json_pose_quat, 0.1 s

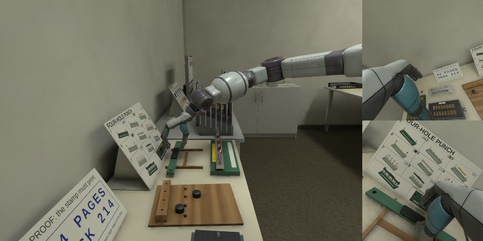R 829 -500 76, 8 -1 -100, 99 -15 8, 46, tips 21 25 153, 34 91 155, 9 91 154. L 724 149 590, 0 0 -100, -99 -12 0, 119, tips 22 14 152, 30 -130 154, 6 -130 154. Camera 868 541 479, -7 -96 -26, -100 8 -4
{"right": {"position": [0.829, -0.500, 0.076], "rotation": [0.029, 0.757, 0.652, 0.026], "gripper": 0.046, "thumb": [0.021, 0.025, 0.153], "index": [0.034, 0.091, 0.155], "middle": [0.009, 0.091, 0.154]}, "left": {"position": [0.724, 0.149, 0.590], "rotation": [0.001, -0.747, 0.664, 0.001], "gripper": 0.119, "thumb": [0.022, 0.014, 0.152], "index": [0.030, -0.130, 0.154], "middle": [0.006, -0.130, 0.154]}}

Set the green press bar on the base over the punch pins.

{"right": {"position": [0.829, -0.499, 0.067], "rotation": [0.029, 0.760, 0.649, 0.026], "thumb": [0.022, 0.024, 0.153], "middle": [0.009, 0.092, 0.154]}, "left": {"position": [0.725, 0.149, 0.589]}}
